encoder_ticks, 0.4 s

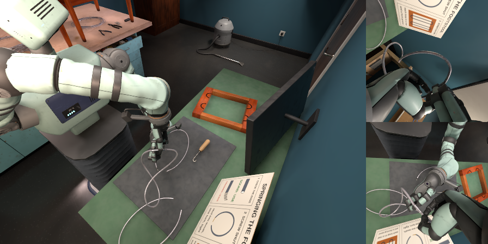R joints 143 18 -128 73 -50 73 84, 505 20 360, 48 -49 -73, -38 63 -68, 0, tips 15 31 91, 16 42 92, 6 37 59. L joints 23 12 -19 113 -100 32 -65, 481 1 363, 26 -50 83, -42 71 56, 0, tips 14 -30 91, 16 -45 92, 5 -37 59. Torso joints 262. Base. Camera 720 -182 834, -37 54 -76, 82 58 1
3675,2251,591,2874,1480,2877,3007,0,15,31,91,16,42,92,6,37,59,2311,2190,1829,3332,907,2414,1307,0,14,-30,91,16,-45,92,5,-37,59,262,0,0,2048

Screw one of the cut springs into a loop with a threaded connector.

3675,2251,591,2874,1480,2876,3007,0,16,40,86,18,35,87,6,37,57,2311,2190,1829,3332,906,2414,1308,11,14,-23,91,14,-57,92,5,-37,61,262,0,0,2048
